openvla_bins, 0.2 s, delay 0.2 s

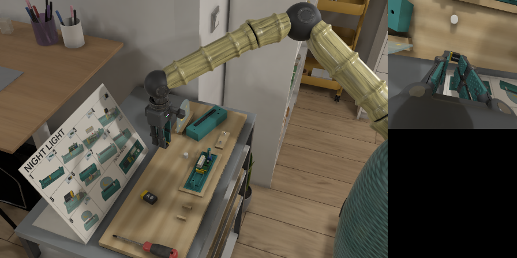R -112 35 1380, -1 75 66, -47 58 -67, 21. Camera 1026, 0 -75 -66

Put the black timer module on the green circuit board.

143 128 117 130 70 77 0
